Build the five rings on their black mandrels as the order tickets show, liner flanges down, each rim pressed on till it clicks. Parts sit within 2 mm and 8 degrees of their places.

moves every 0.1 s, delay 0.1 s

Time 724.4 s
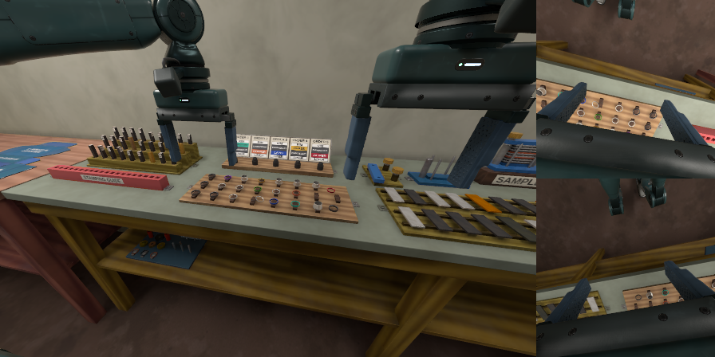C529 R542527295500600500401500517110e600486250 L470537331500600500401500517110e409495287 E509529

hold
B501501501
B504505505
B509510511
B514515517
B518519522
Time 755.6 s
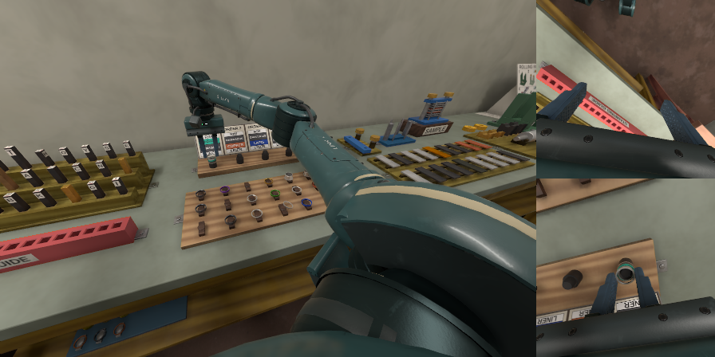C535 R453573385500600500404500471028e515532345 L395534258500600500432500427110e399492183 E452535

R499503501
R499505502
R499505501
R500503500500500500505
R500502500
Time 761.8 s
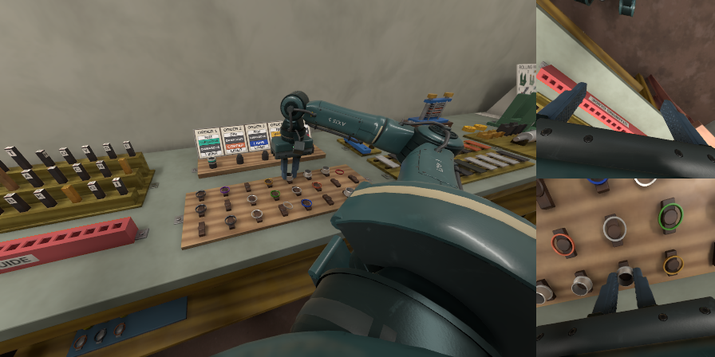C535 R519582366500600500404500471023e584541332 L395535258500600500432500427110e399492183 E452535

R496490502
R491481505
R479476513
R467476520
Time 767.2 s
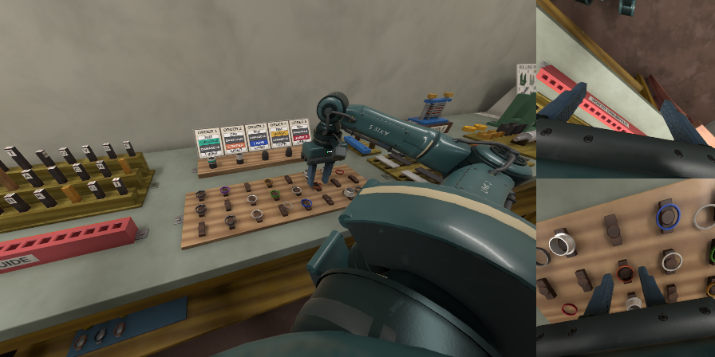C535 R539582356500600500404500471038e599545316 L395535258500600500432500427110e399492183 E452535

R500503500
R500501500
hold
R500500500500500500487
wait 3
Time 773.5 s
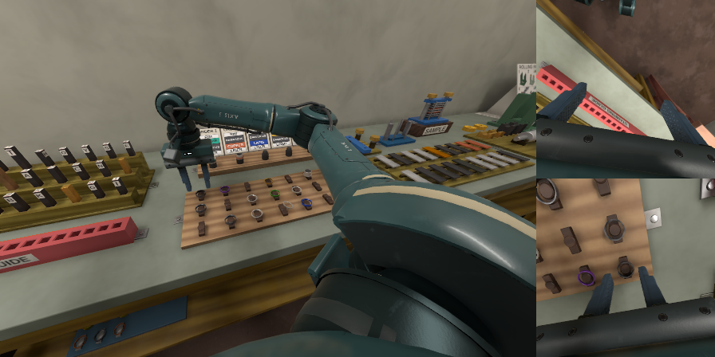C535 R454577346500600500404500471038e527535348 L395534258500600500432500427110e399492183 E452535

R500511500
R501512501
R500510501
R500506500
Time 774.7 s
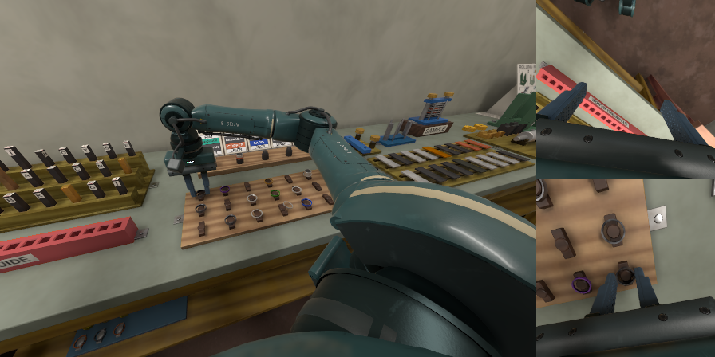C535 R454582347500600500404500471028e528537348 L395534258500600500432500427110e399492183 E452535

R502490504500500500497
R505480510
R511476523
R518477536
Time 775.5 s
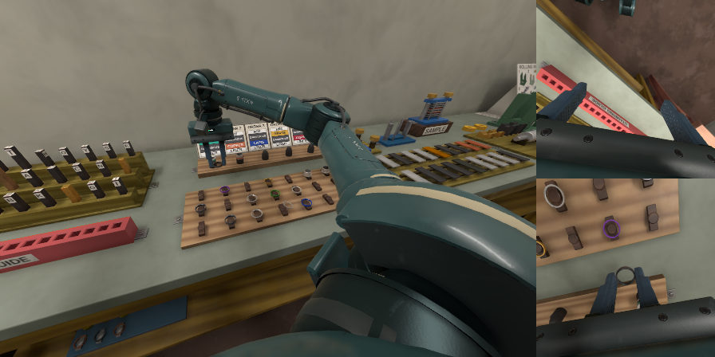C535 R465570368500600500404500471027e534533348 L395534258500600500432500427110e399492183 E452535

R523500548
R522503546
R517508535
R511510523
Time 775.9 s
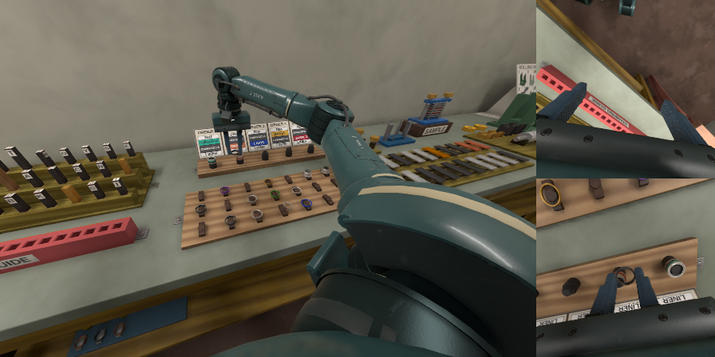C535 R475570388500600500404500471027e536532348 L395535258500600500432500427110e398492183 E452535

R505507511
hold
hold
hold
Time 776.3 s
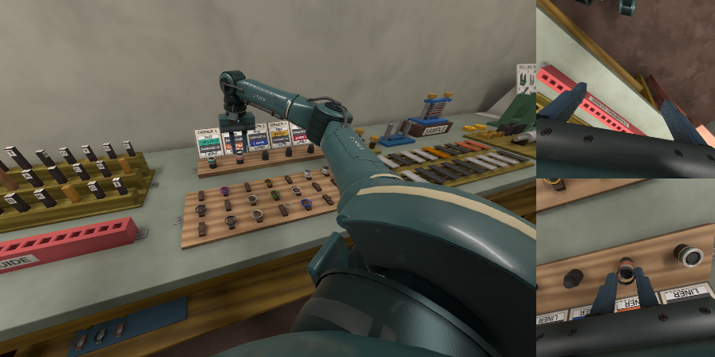C535 R477573392500600500404500471027e535533348 L395535258500600500432500427110e399492183 E452535

hold
R499503500
R499505500
R499507500
R500508500
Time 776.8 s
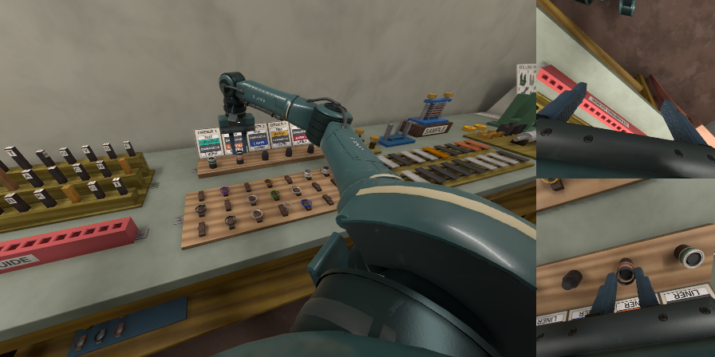C535 R477574392500600500404500471027e535534348 L395535258500600500432500427110e399492183 E452535

R500506500
R500504500500500500511
hold
hold
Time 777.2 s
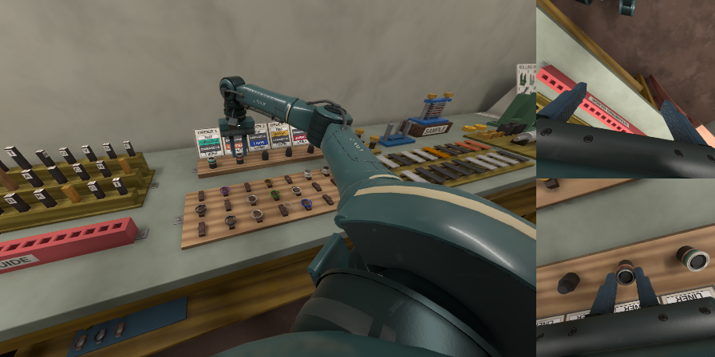C535 R476576392500600500404500471032e536535349 L395535258500600500432500427110e399492183 E452535

hold
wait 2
R500494500
R501488498
R503487488
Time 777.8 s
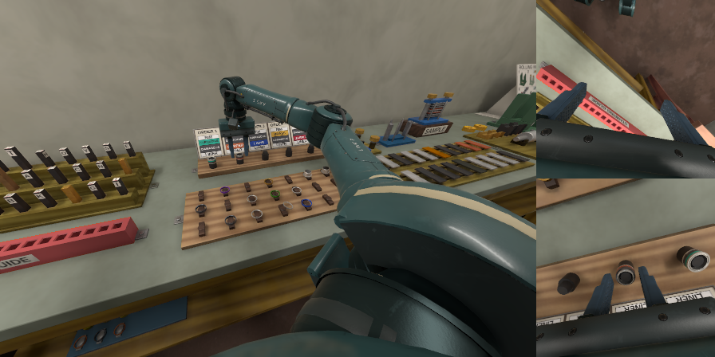C535 R477576392500600500404500471038e536534348 L395535258500600500432500427110e399492183 E452535

R507488476
R511491463
R514495453
R515498448
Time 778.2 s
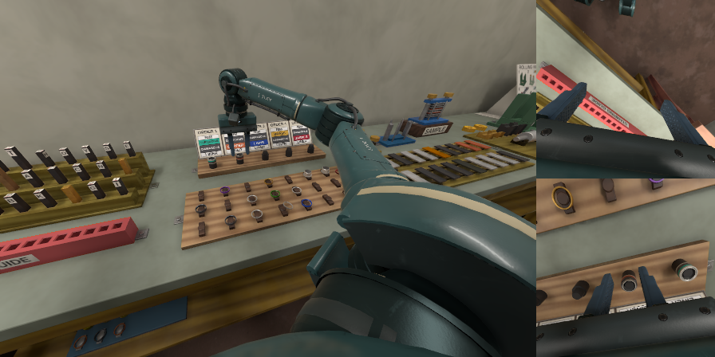C535 R479571383500600501404500471038e543534348 L395535258500600500432500427110e399492183 E452535

R515499448
R515501448
R515503448
R515505447
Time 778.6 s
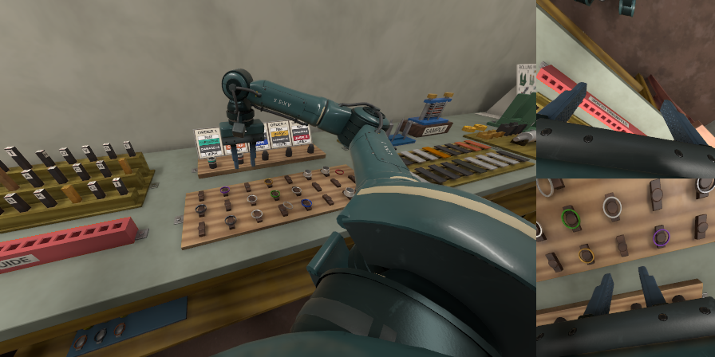C535 R485570361500600501404500471038e556535346 L395535258500600500432500427110e399492183 E452535

R515506447e517500494
R514508449e516498494
R513511452
R510513464
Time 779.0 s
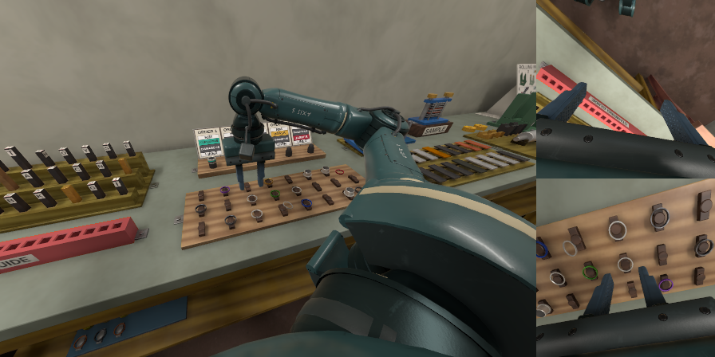C535 R491572338500600501404500471038e564535343 L395534258500600500432500427110e399492183 E452535

R507513477
R503509489
hold
hold
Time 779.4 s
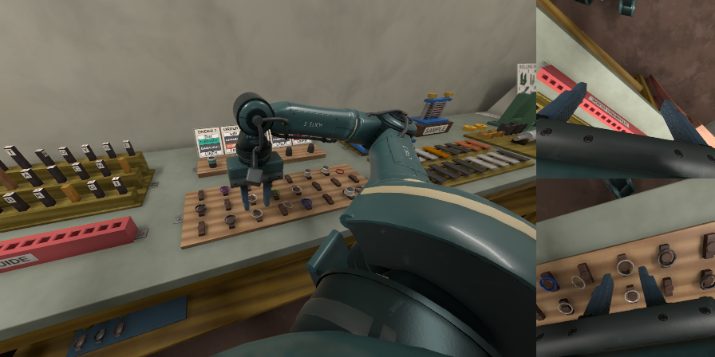C535 R495576327500600500404500471038e567536342 L395534258500600500432500427110e399492183 E452535

hold
R500506499
R500512499
R500513499
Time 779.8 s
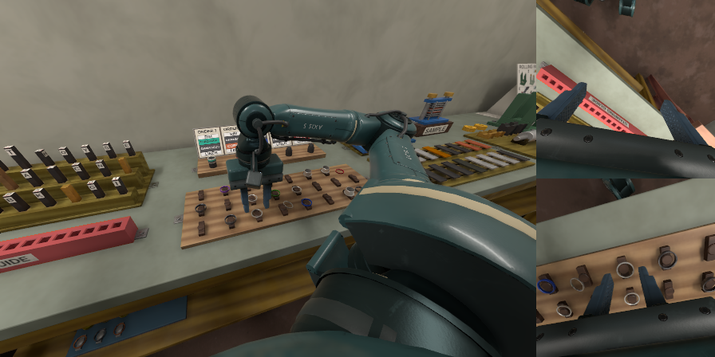C535 R495579327500600500404500471038e567537342 L395534258500600500432500427110e399492183 E452535

R500510500
R500507500
R500504500
hold
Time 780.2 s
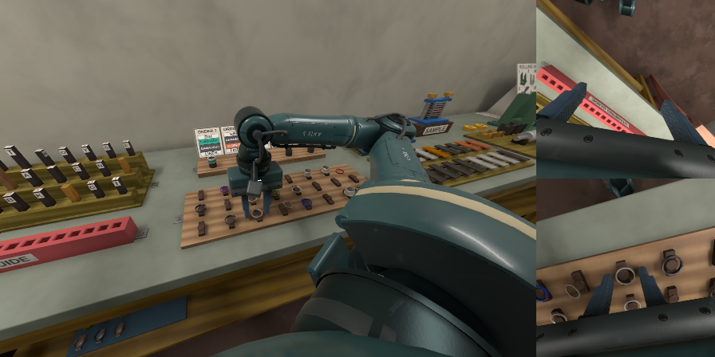C535 R494582327500600500404500471038e567538342 L395534258500600500432500427110e399492183 E452535

hold
R500500500500500500487
hold
hold
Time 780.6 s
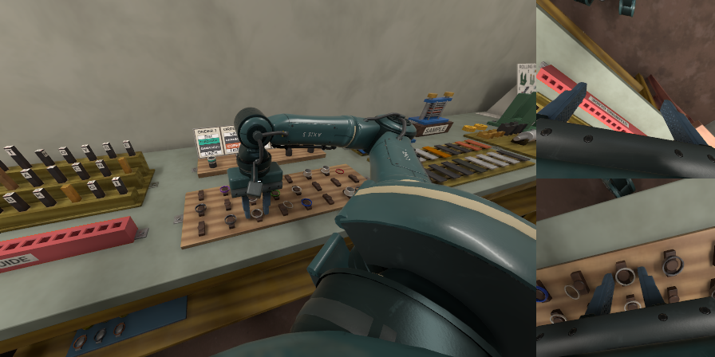C535 R495583327500600500404500471036e567538342 L395534258500600500432500427110e399492183 E452535

hold
R500498501
R498490506
R496481514
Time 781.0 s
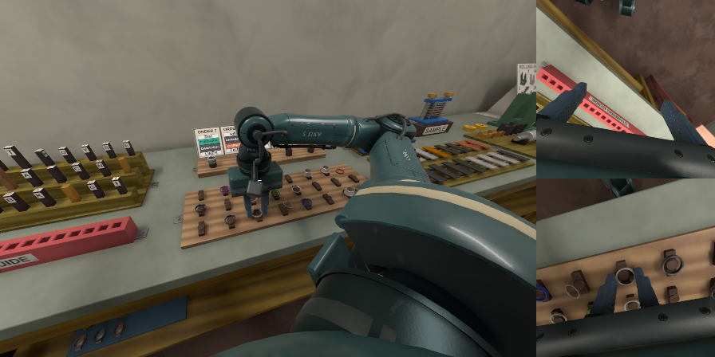C535 R495582327500600500404500471028e567538342 L395534258500600500432500427110e399492183 E452535

R492477529
R488478543
R485483550
R484487553
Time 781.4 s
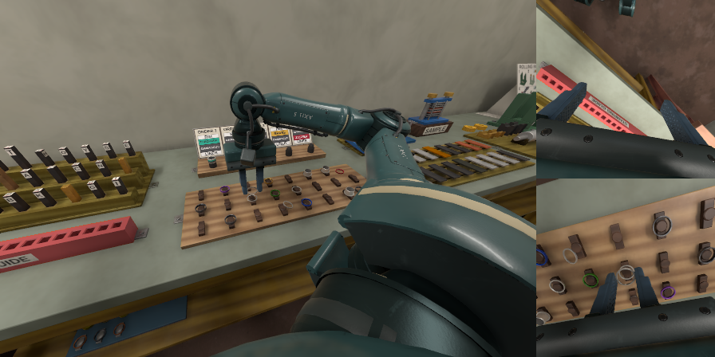C535 R491573341500600499404500471028e564536343 L395534258500600500432500427110e399492183 E452535

R485492554
R485494555e478495506
R485497555e474493506
R484499555
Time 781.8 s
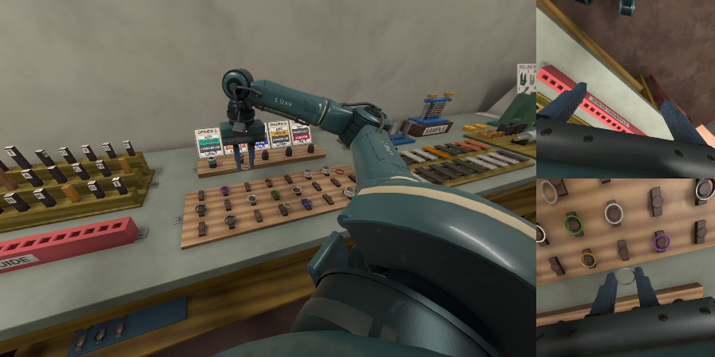C535 R484570365500600499404500471028e555535346 L395535258500600500432500427110e399493183 E452535

R484502555
R485505552
R488509541
R492511528
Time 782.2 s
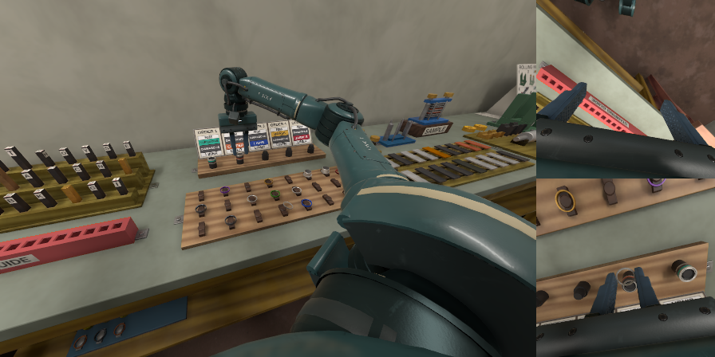C535 R478571387500600499404500471028e541533348 L395535258500600500432500427110e399492183 E452535

R496508515
hold
hold
hold
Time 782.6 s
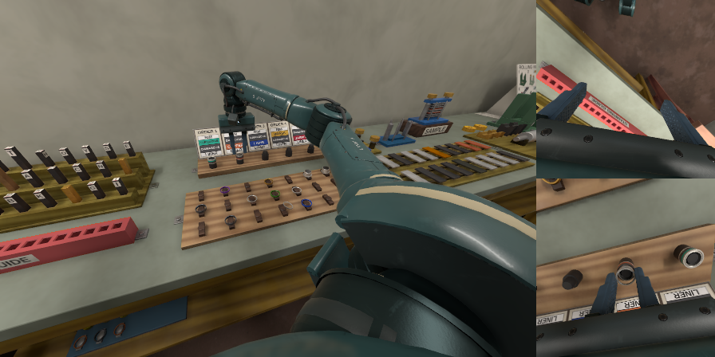C535 R477573392500600500404500471028e535534348 L395535258500600500432500427110e399492183 E452535

R499503500
R499505501
R499505501
R500504500500500500505
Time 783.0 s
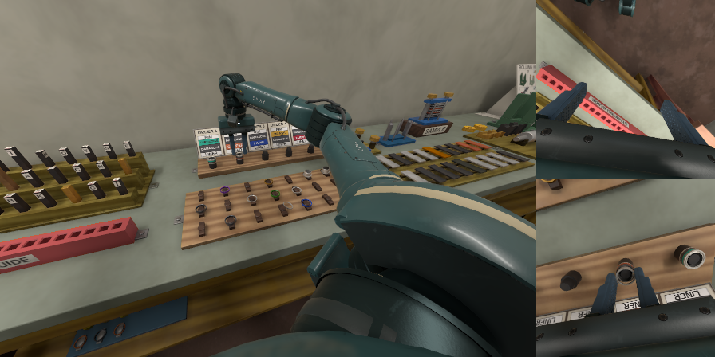C535 R476574392500600500404500471028e535534348 L395535258500600500432500427110e399492183 E452535

hold
R500501500
hold
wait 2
R500497500
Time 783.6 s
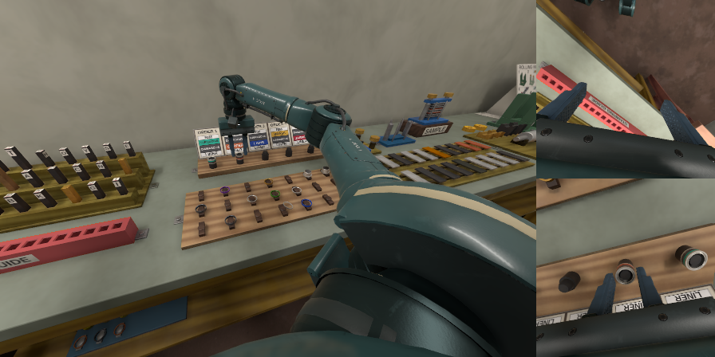C535 R476575392500600500404500471033e535535349 L395535258500600500432500427110e399492183 E452535

R500495499
R500496499
hold
R500499500500500500487
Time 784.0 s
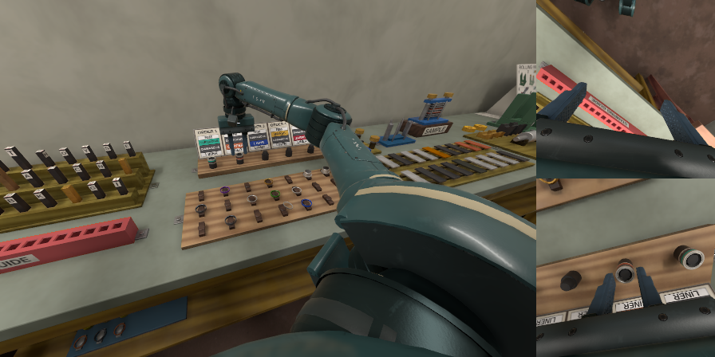C535 R476574392500600500404500471033e535534349 L395535258500600500432500427110e399492183 E452535

hold
R500500500
hold
hold
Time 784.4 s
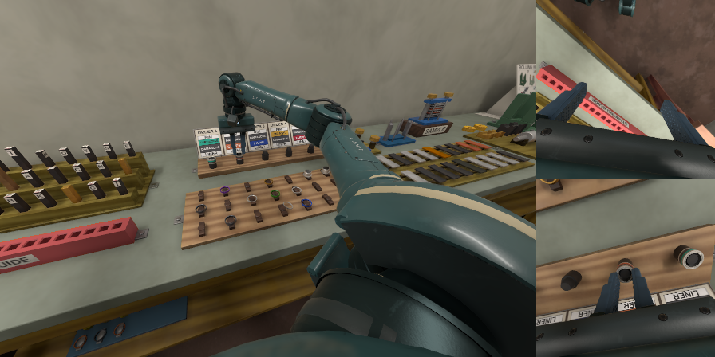C535 R476574392500600500404500471020e535534348 L395535258500600500432500427110e399492183 E452535

R500504500
R500508500
R500512500
R500518500
R501523501
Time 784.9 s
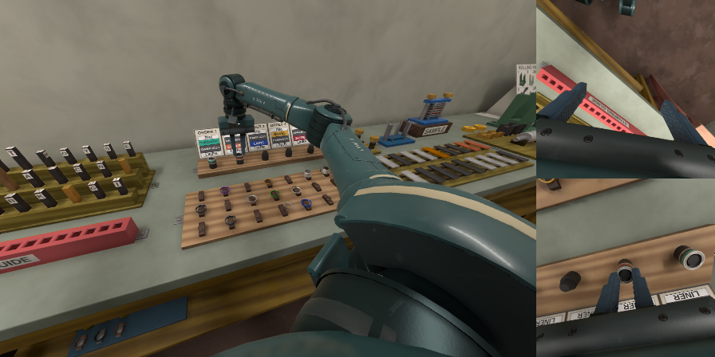C535 R476575393500600501404500471020e535535349 L395535258500600500432500427110e398493184 E452535

R501526501
R501527501
hold
hold
R501519501
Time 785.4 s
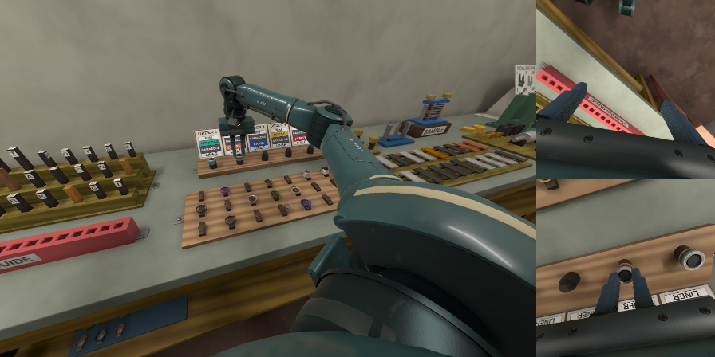C535 R476575393499600502404500471020e536535350 L395535258500600500432500427110e398493184 E452535

R501511501
R501503501
R502496500
R509491497
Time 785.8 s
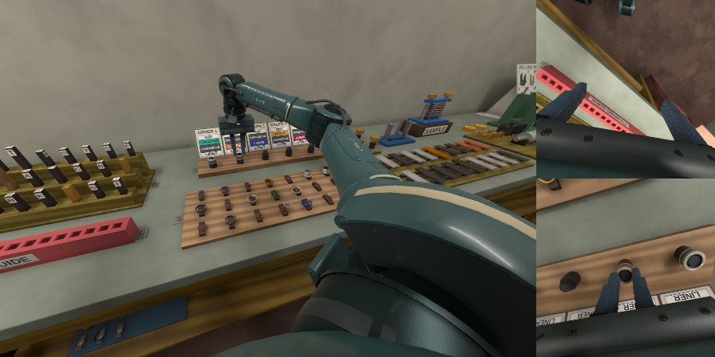C535 R476574392501600500404501471020e535534349 L395535258500600500432500427110e399492183 E452535

R518488493500500501514
R531491489
R542494486
R548497484
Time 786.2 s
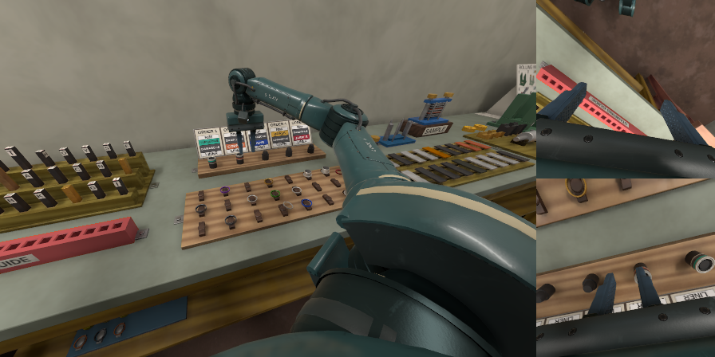C535 R486571389500600500404500471034e544534348 L395534258500600500432500427110e399492183 E452535

R549498483
R547501483
R548502483
R548504483
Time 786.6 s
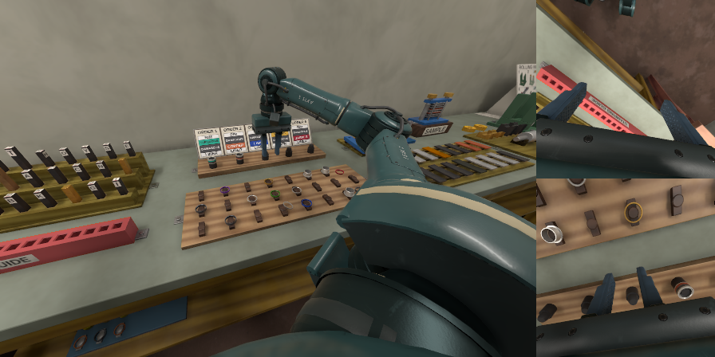C535 R504570382499600501404500471034e565537343 L395535258500600500432500427110e399492183 E452535

R548506483
R548509483500500499500
R544511484
R532513489
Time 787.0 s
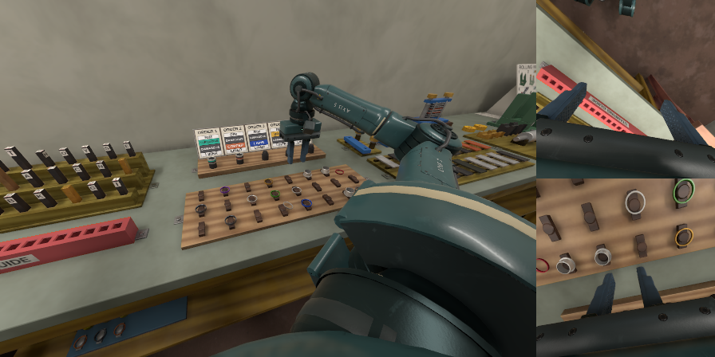C535 R527573374500600501404500471034e583540333 L395535258500600500432500427110e398492183 E452535

R519513493
R509509497
hold
hold
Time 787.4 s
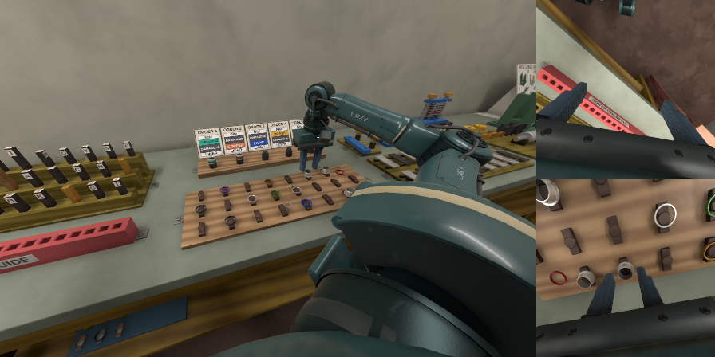C535 R535577371500600500404500471034e591542326 L395535258500600500432500427110e399492183 E452535

hold
R500505501
R500509501
R500510501
R500508500
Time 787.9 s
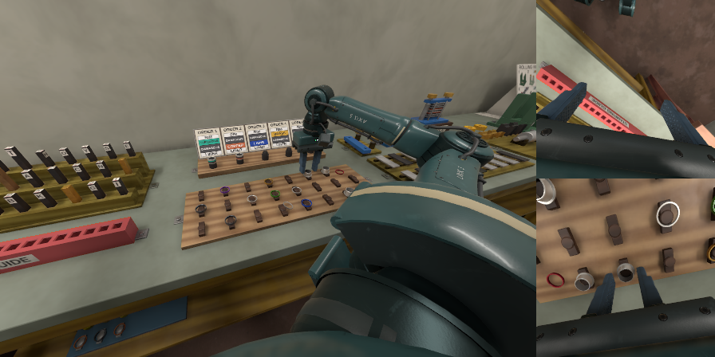C535 R535579371500600500404500471034e591541325 L395535258500600500432500427110e399492183 E452535

R500506500
R500504500
hold
hold
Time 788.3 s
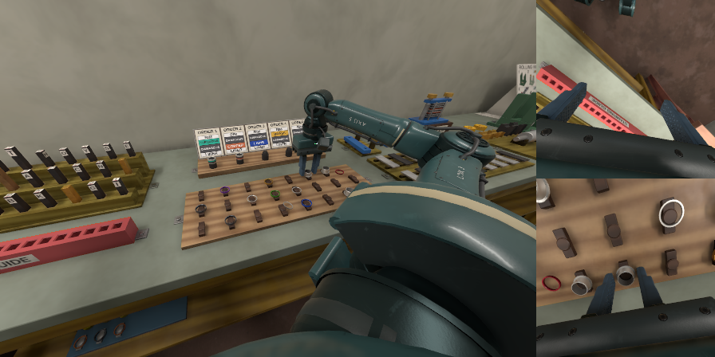C535 R535582371500600500404500471034e592542325 L395535258500600500432500427110e399492183 E452535

R500500500500500500487
hold
hold
hold
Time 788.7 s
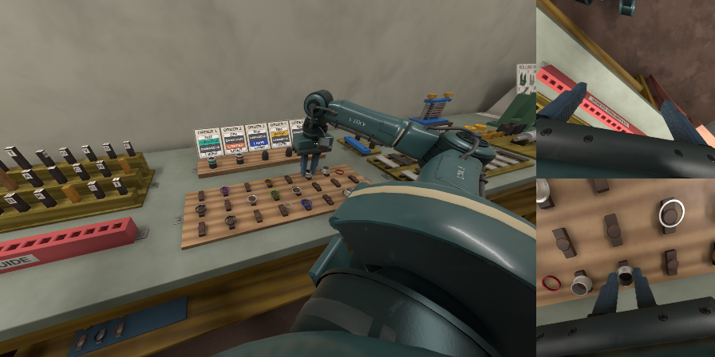C535 R535582371500600500404500471023e592542325 L395535258500600500432500427110e399492183 E452535

R499498500
R497491502
R493482505
R484477513
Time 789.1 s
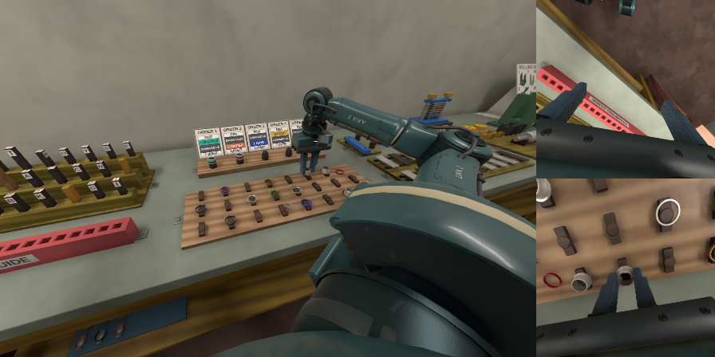C535 R534579372500600500404500471023e591541326 L395535258500600500432500427110e398492183 E452535

R473476521
R466480527
R463486529e460490525
R462492529e458488523
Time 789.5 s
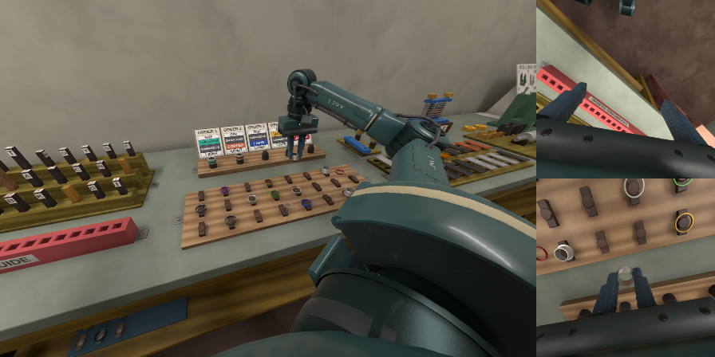C535 R522570381500600500404500471023e579540335 L395535258500600500432500427110e399492183 E452535

R461495530e458489519
R462500530
R464504529
R473509521
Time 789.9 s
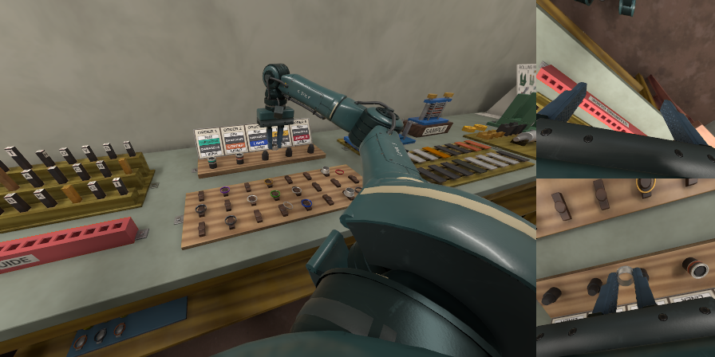C535 R508569393500600500404500471023e561535344 L395535258500600500432500427110e399492183 E452535

R483511514
R493508507
hold
hold
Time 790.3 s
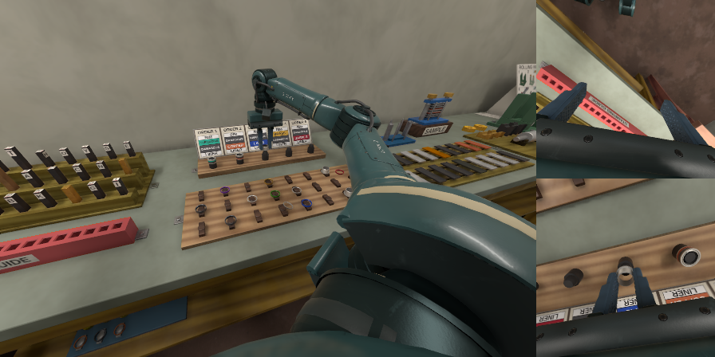C535 R500572399501600500404501471023e550535347 L395535258500600500432500427110e399492183 E452535

hold
R500502500
R500505500
R500508500
R500509500
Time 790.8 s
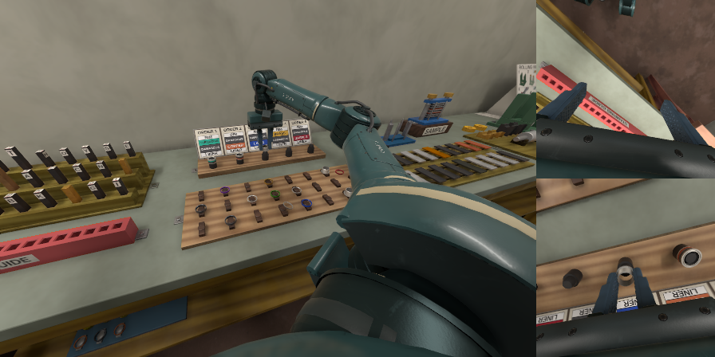C535 R500573399500600500404501471023e550535347 L395535258500600500432500427110e399492183 E452535

R500509500
R500507500
R500505500
R500503500500500501515
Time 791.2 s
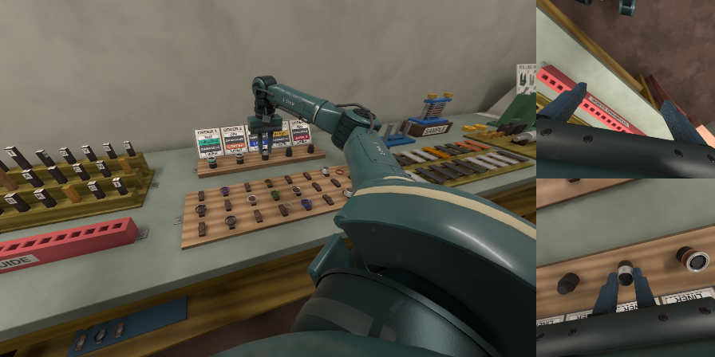C535 R499577399500600500404501471023e551536347 L395535258500600500432500427110e398492183 E452535

hold
hold
hold
hold
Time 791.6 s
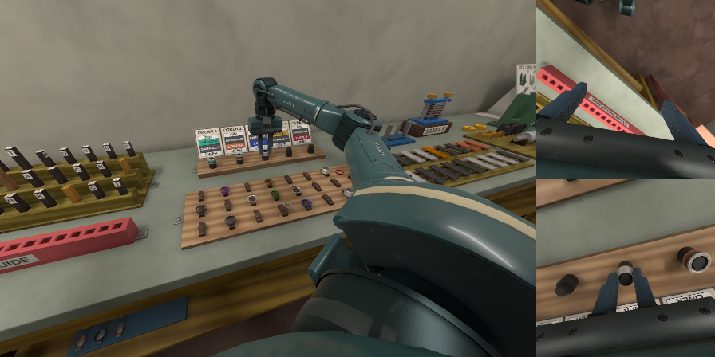C535 R500577399500600500404500471027e552537347 L395535258500600500432500427110e398492183 E452535

hold
hold
hold
R500492500
R501485498
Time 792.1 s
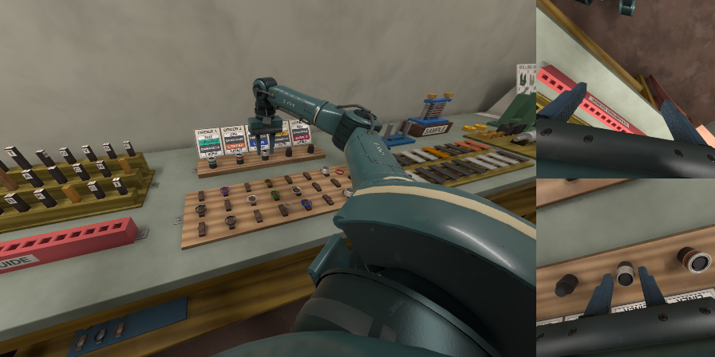C535 R500577399500600500404500471038e552537347 L395535258500600500432500427110e399492183 E452535

R506484487
R512488474
R518491463
R521495455
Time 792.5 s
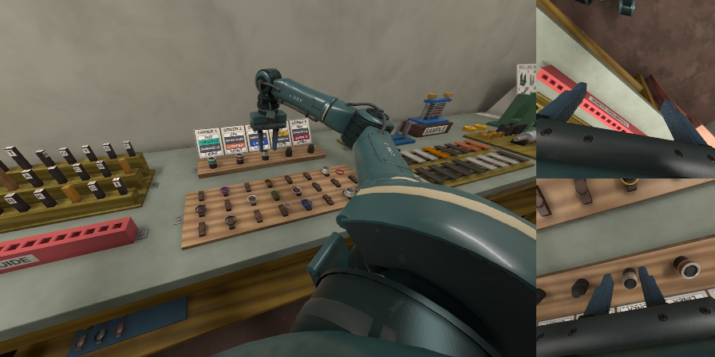C535 R502572394500600501404500471038e557536346 L395535258500600500432500427110e399492183 E452535

R523498450
R523500450499500499500
R523501450
R522503451
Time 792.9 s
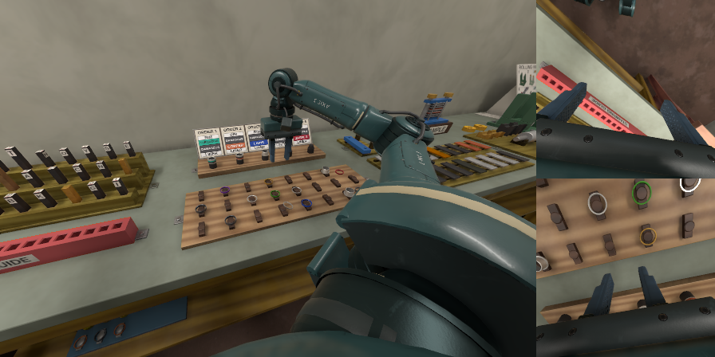C535 R512570371500600501404500471038e574538339 L395535258500600500432500427110e398492183 E452535

R522504451
R523506450
R522508451
R521511454e526510474 Le500500501
